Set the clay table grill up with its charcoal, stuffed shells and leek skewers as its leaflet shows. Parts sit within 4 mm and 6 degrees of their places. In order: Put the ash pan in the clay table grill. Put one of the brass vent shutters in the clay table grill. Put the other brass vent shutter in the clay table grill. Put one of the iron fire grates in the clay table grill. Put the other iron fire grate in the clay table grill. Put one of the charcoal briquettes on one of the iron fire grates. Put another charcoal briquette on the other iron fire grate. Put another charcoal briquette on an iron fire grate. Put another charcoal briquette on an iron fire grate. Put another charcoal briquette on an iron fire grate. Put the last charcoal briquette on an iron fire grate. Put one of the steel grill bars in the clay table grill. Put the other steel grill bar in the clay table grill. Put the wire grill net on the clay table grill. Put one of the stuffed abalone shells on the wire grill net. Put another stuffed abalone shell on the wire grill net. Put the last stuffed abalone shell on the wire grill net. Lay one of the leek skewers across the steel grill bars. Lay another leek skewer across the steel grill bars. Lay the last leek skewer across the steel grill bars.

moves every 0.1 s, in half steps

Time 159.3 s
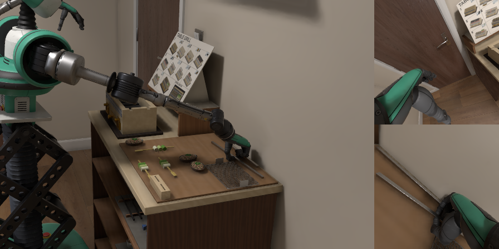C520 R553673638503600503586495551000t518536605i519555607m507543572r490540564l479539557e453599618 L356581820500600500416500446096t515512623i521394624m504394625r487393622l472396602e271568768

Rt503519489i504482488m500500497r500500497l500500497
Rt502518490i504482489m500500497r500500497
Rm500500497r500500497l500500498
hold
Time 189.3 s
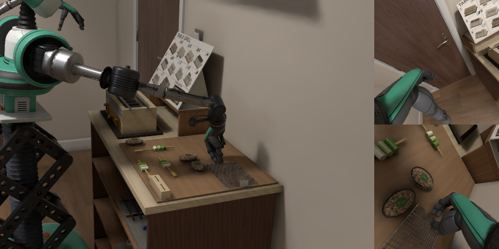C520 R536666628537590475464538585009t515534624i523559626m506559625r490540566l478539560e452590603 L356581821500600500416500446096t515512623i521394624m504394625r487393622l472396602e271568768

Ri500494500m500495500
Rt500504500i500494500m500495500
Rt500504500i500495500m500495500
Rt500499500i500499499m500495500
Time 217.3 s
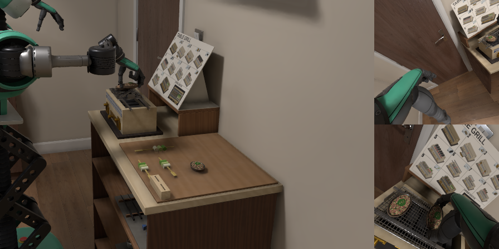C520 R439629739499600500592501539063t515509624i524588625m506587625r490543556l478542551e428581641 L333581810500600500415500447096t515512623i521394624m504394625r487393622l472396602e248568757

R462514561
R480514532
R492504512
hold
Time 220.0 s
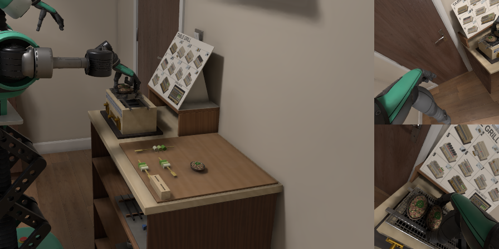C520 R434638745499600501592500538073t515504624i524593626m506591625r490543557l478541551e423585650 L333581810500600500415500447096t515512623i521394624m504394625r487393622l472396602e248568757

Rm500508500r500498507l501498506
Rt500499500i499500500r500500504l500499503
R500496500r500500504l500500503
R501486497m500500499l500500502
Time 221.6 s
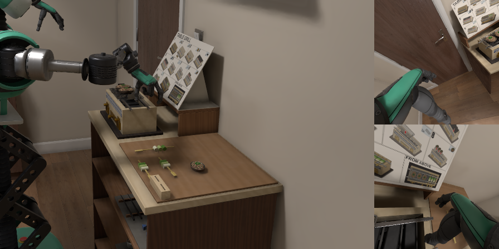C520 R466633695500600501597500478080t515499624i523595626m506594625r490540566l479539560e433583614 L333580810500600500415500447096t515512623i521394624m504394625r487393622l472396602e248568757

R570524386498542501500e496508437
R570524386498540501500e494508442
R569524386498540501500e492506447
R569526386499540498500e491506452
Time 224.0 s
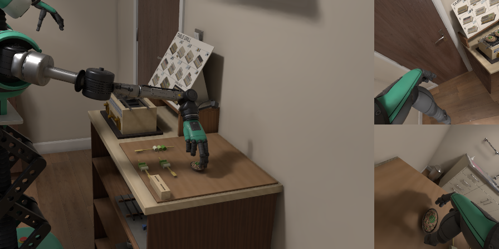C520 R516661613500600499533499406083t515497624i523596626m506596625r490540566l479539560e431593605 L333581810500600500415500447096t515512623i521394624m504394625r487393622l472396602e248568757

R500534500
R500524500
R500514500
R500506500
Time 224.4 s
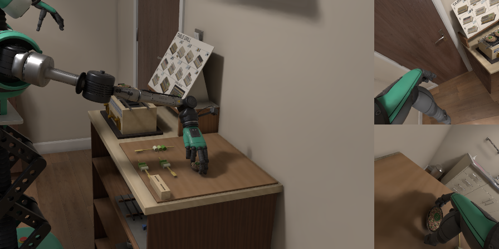C520 R516666613500600499533499406083t515497624i523596626m506596625r490540566l479539560e430596607 L333581810500600500415500447096t515512623i521394624m504394625r487393622l472396602e248568757

hold
hold
hold
Rt500506500i500496500m500495500
hold
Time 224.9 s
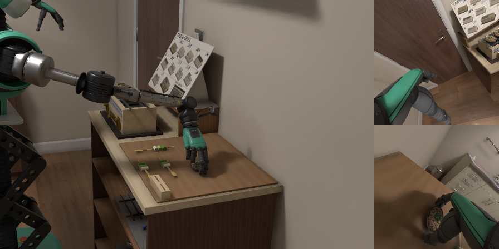C520 R516667613500600499533499406081t515499624i523595626m506595625r490540566l479539560e430596608 L333581810500600500415500447096t515512623i521394624m504394625r487393622l472396602e248568757

Rt500506500i500496500m500495500
Rt500506500i500496500m500495500
Rt500506500i500496500m500495500
Rt500506500i500496500m500495500
Rt499500500i500496500m500500501
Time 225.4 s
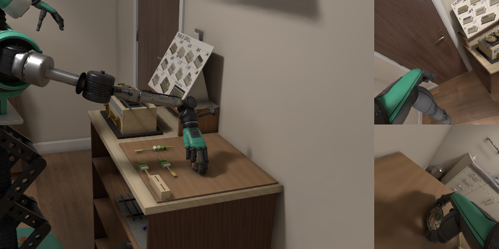C520 R516667613500600499533499406066t515507624i523588626m506588625r490540566l479539560e430596608 L333581810500600500415500447096t515512623i521394624m504394625r487393622l472396602e248568757

Rt500499500i500496500
Rt500504500i500499500m500498500
Rt501510500i500499500m500496499r500500498l500501498
Rt501515500i500497500m500494499r500500497l501500497
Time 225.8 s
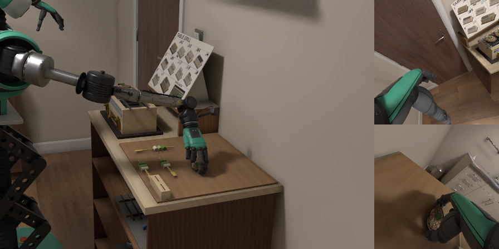C520 R516667613500600499533499406064t515508624i524587625m506588625r490540565l478539559e430596608 L333581810500600500415500447096t515512623i521394624m504394625r487393622l472396602e248568757

Ri500495500r500500497l501501497
R498496501i499494500m500492499r500500497l501501497
R498488501r500500497
R494474511500494500500r500500497l500500498
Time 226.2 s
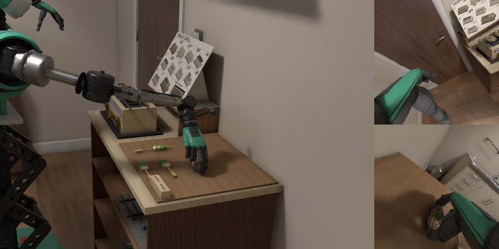C520 R516666614500600499533499406062t516509624i524586625m506588625r490540562l479540555e430596607 L333581810500600500415500447096t515512623i521394624m504394625r487393622l472396602e248568757

R481458529500484500500r500500497l500500498
R464448555500472500500e497468439
R448446579500460500500r500501497l500501498e492466436
R436448599501450502500e490470448
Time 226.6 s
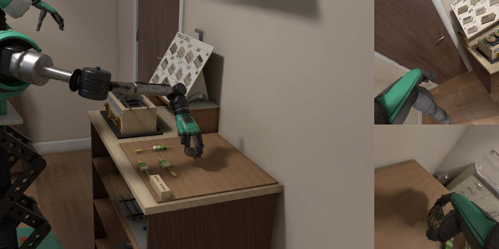C520 R508656626501600499553499415062t516509625i524586625m506588625r490541558l479541553e430590596 L333581810500600500415500447096t515512623i521394624m504394625r487393622l472396602e248568757

R429450608501446502500e491478461
R429452613501444502500r500501499l500501499e495482476
R428456611501444502500e497488486
R429458613501444502500e502486499
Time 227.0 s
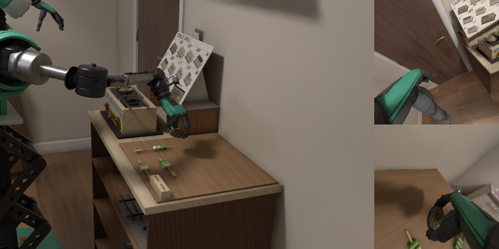C520 R494646647501600499580499440062t516509625i524586625m506588625r490542557l478542551e428587590 L333581810500600500415500447096t515512623i521394624m504394625r487393622l472396602e248568757

R429458613501444502500r499501499e504488509
R428462615501444502500e507488519
R428460615500446500500e508488525
R428466615500446500500e511490532
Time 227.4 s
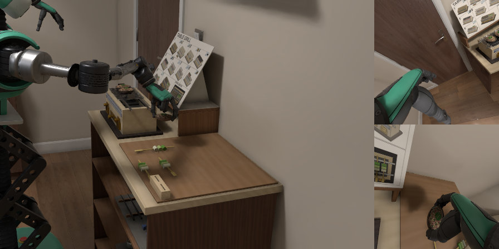C520 R480639670501600499597499474062t516509625i524586625m506588625r490542556l478542551e430584593 L333581810500600500415500447096t515512623i521394624m504394625r487393622l472396602e248568757

R430464614501444502500e510490537
R429470613501444502500e511492543
R428468615502446499500e509490550
R426474616502448499500e509492559
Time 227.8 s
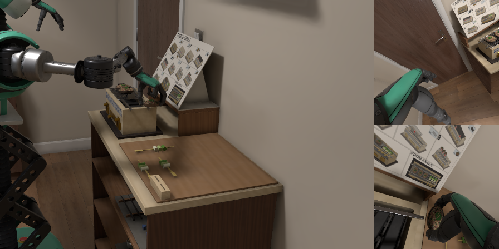C520 R466633693501600499599499512062t516509625i524586625m506588625r490542556l478542551e432582602 L333580810500600500415500447096t515512623i521394624m504394625r487393622l472396602e248568757

R426474616501450502500e507492566
R428478615501460502500e505494576
R428482615502472499500e500496591
R429490613502484499500e493498602
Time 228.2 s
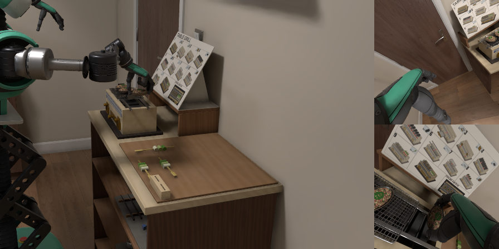C520 R451629716501600500593500537062t516509625i524586625m506588625r490542556l478542551e433581618 L333581810500600500415500447096t515512623i521394624m504394625r487393622l472396602e248568757

R431500607e486500605
R443510590t499511499r500501500
R461514563
R478512532
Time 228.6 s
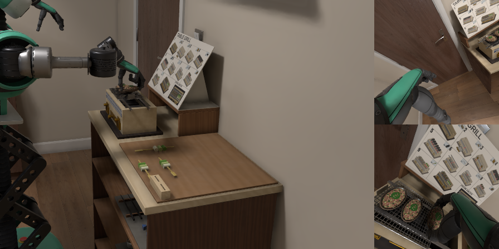C520 R440631732500600500592500538062t515509624i524586625m506588625r490543556l478542551e429582636 L333581810500600500415500447096t515512623i521394624m504394625r487393622l472396602e248568757

R492504512
R498500501
hold
hold
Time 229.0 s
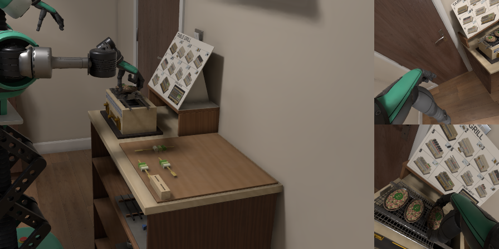C520 R440631733500600500593500538062t515509624i524586625m506588625r490543556l478542551e429582637 L333581810500600500415500447096t515512623i521394624m504394625r487393622l472396602e248568757

R498504501
R498510501
R497518499500498500500
R497522499
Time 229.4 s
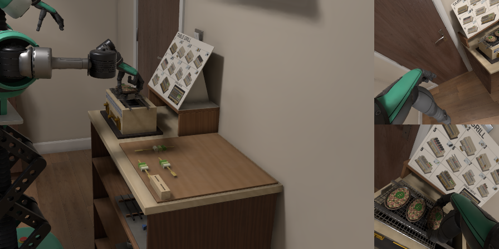C520 R440634733500600500592500539062t515509624i524586625m506588625r490543556l478542551e429583637 L333581810500600500415500447096t515512623i521394624m504394625r487393622l472396602e248568757

R497522499
R498518501
R500512500
R500508500
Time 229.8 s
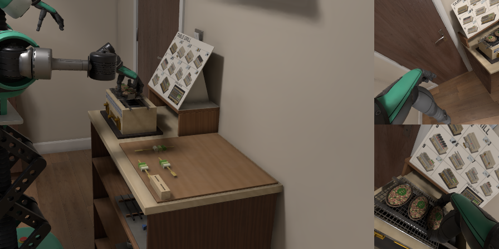C520 R439637733500600500592499539062t515509624i524586625m506588625r490543556l478542551e429585637 L333581810500600500415500447096t515512623i521394624m504394625r487393622l472396602e248568757

Rt501512500
hold
hold
Rt500506500i500497500m500496500
Rt499500500i500499500m500499500
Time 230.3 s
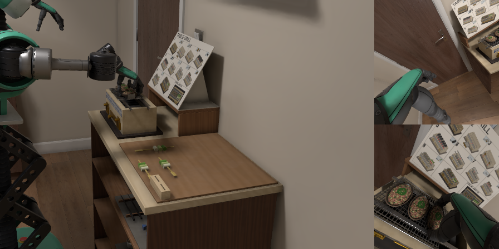C520 R439638733500600500592500539062t515509625i524586625m506588625r490543556l478542551e429585637 L333581810500600500415500447096t515512623i521394624m504394625r487393622l472396602e248568757

Rt500499500i500501500m500501500
Rt500498500i500502500m500502500
Rt500498500i500503500m500503500
Rt500497500i500503500m500503500
Rt500492500i500506500m500507500r500498503l501498502
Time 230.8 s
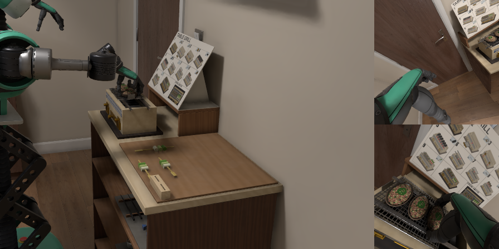C520 R439638733500600500592500539068t515507624i524589625m506590625r490543556l478542551e429585637 L333581810500600500415500447096t515512623i521394624m504394625r487393622l472396602e248568757

Rr500497504l500499502
Rr500498506l500498505
hold
R500498500
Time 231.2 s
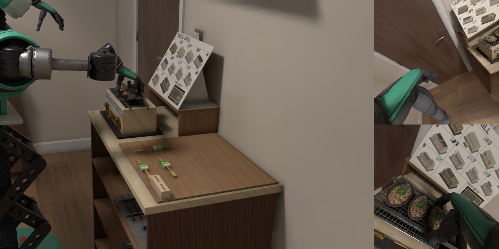C520 R439638733500600500592499539081t515499625i524594625m506596625r490540561l478540555e429585637 L333581810500600500415500447096t515512623i521394624m504394625r487393622l472396602e248568757

R500494500m500499500r500500502l501500502
R500482500m500498500r500500502
R500470500r500500502l501500502
R500464500r500500502l500500502e501478502
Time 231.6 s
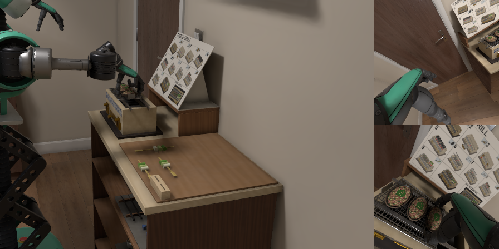C520 R439636733500600500592499539080t515499624i524594625m506595625r490540564l479539558e429584637 L333581810500600500415500447096t515512623i521394624m504394625r487393622l472396602e248568757

R500468500
R499478498
hold
hold
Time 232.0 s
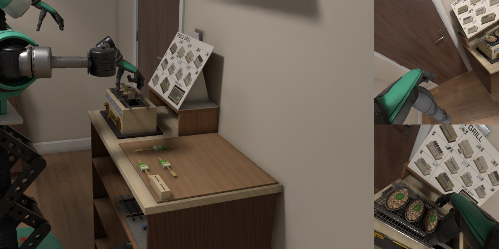C520 R439630733501600500592499539080t515499624i524594625m506595625r490540566l478539560e429581637 L333581810500600500415500447096t515512623i521394624m504394625r487393622l472396602e248568757

hold
hold
Rt500499500i499502500m500494499
Rt500496500i496506500m499473491
Rt500492499i493509499m499459474
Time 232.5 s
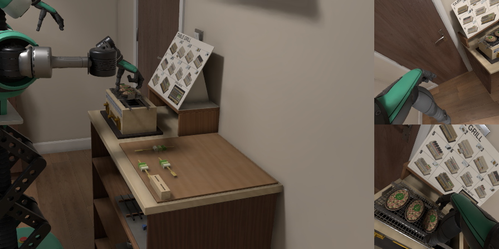C520 R439630733500600500592499539076t515496624i521599625m505575620r490540566l478539560e429581637 L333581810500600500415500447096t515512623i521394624m504394625r487393622l472396602e248568757

Rt500491498i493508498m500462459
Rt500493499m501477461
hold
Ri499501500
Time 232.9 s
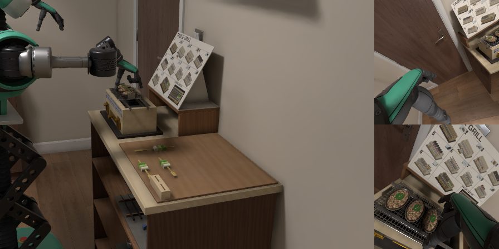C520 R439630733500600500592499539071t515488623i516605624m506544576r490540566l478539560e429581637 L333581810500600500415500447096t515512623i521394624m504394625r487393622l472396602e248568757

Rm500500497
hold
hold
R506492487499498498500t500507502i500497501
R516486470499496498500t500513502i500492502
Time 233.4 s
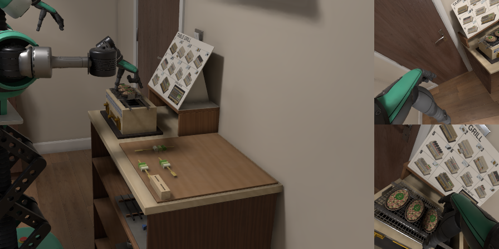C520 R440630732501600500592499539070t515489623i515605624m506544574r490540566l478539560e429581637 L333581810500600500415500447096t515512623i521394624m504394625r487393622l472396602e248568757

R532484440500492500500t500515501i500489501
R543490414499488503500t500511500i500487501
R554500392499486503500t500508500i500489500e515498382
R556512387501486502500t500502500i500496500e506500375
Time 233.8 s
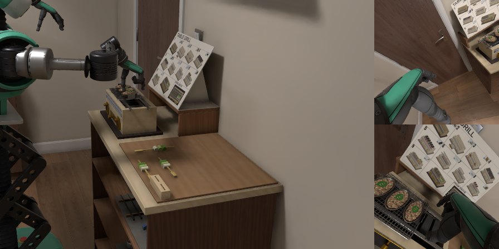C520 R447628717500600500589500546046t515505625i515589626m506544574r490540566l478539560e432581619 L333581810500600500415500447096t515512623i521394624m504394625r487393622l472396602e248568757

R557522384500486500500t500508500i500493500m500500498r500500498l501500498e495506375
R555528385498486501500t500502500i500498500m500499500r501500500l501500500e485510381
R556532387498486501500t500502500i500497500r501500500e475510385
R556536387501486502500t500498500i500501500m500500501r500500501l500500501e468510394
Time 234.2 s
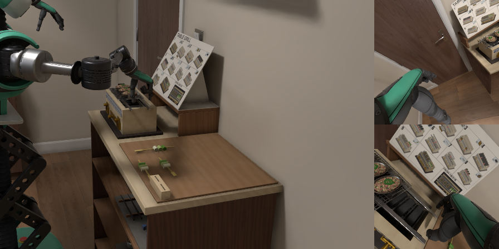C520 R458632697500600500585500553039t515510625i515585626m506543574r491540565l479539559e430582595 L333580810500600500415500447096t515512623i521394624m504394625r487393622l472396602e248568757

R556542387501486502500e462510401
R557544389500486500500e460506411
R556548392500486500500e459504424
R553552395500490500500e462502438
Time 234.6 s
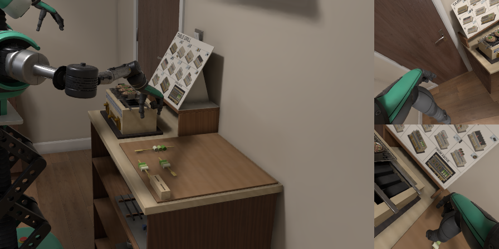C520 R469641675500600500579500561041t515508625i515585626m506544574r490540566l479539560e422584577 L333581810500600500415500447096t515512623i521394624m504394625r487393622l472396602e248568757

R549558403500494500500
R543564414
R531554438
R519538462500500500500
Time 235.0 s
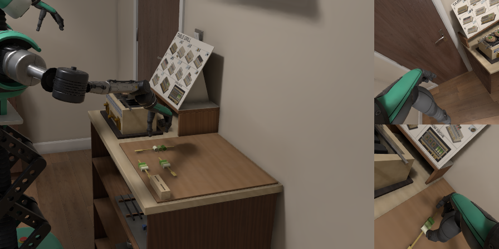C520 R479654655500600500576501565041t515508625i515585626m506544574r490540566l479539560e417585569 L333581810500600500415500447096t515512623i521394624m504394625r487393622l472396602e248568757

R509520484
hold
hold
hold
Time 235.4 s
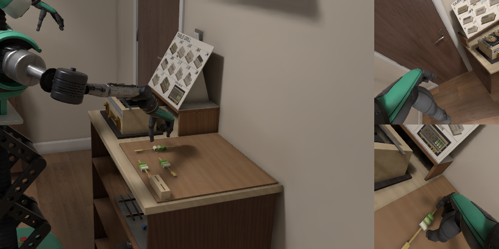C520 R480656653500600500576501565041t515508625i515585626m506544574r490540566l479539560e416585568 L333581810500600500415500447096t515512623i521394624m504394625r487393622l472396602e248568757

R498510501
R498524501
R497542499
R500550500
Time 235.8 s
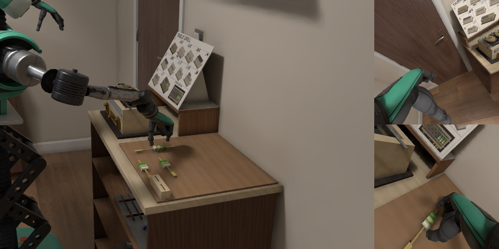C520 R479662653499600500576501565041t515508625i515585626m506544574r490540566l479539560e417586569 L333581810500600500415500447096t515512623i521394624m504394625r487393622l472396602e248568757

R500542500
R500526500
R500512500500500500500
hold
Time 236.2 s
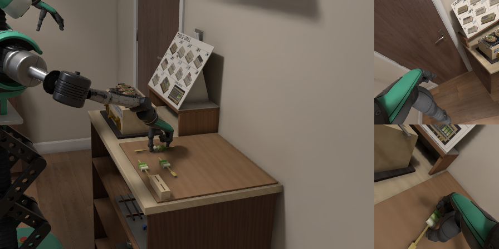C520 R480667653499600500576501565041t515508625i515585626m506544574r490540566l479539560e418588571 L333581810500600500415500447096t515512623i521394624m504394625r487393622l472396602e248568757

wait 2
Rt500501500i500498500
Rt500503500i500496500
hold
Ri500496500
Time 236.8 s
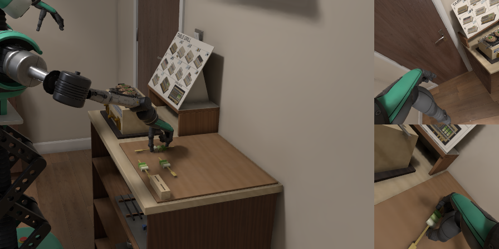C520 R479667653499600500576501565037t515510625i515582626m506544574r490540566l479539560e418588571 L333581810500600500415500447096t515512623i521394624m504394625r487393622l472396602e248568757

Rt500503500i500496500
Ri500495500
Rt500503500i500495500
Rt500503500i500499500
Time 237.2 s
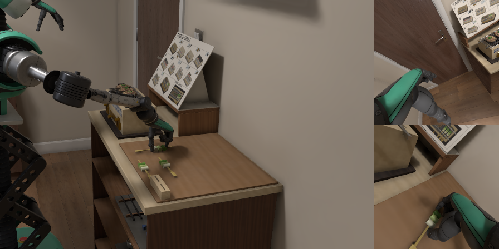C520 R480667653499600500576501565033t515512625i515578626m506544574r490540566l479539560e418588571 L333581810500600500415500447096t515512623i521394624m504394625r487393622l472396602e248568757

Ri500496499
Rt501507499i501492499m500500497r500500497l500500498
R500498500t501508499i501491499
R500492500t501509499i501491499m500500497r500500497l501500497
